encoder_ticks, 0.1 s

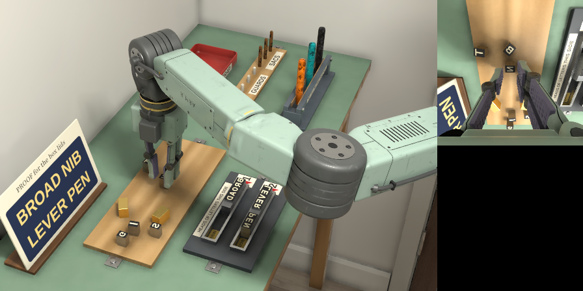R joints -36 99 87 95 81 92 59, 746 -115 852, 0 0 -100, -88 48 0, 23. Torso joints 605. Base. Camera 753 871 1685, -9 -78 -62, -99 10 1
1644,3172,3039,3130,2971,3097,2715,23,605,0,0,2048

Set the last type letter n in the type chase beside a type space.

1643,3165,3047,3134,2979,3089,2713,23,605,0,0,2048
